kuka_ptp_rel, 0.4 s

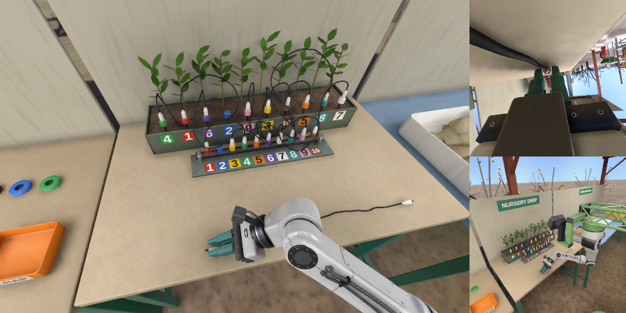R joints 87 33 -120 131 62 -64 143, 666 198 18, 9 82 -57, -99 11 0, 16. Torso joints 460. Base. Head -12 50. Camera 518 179 537, 63 -13 -77, -21 -98 0

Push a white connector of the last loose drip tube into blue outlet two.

PTP_REL {A1 -0.31, A2 0.04, A3 0.44, A4 0.69, A5 -0.43, A6 -0.55, A7 0.71}
GRIP(0.1)
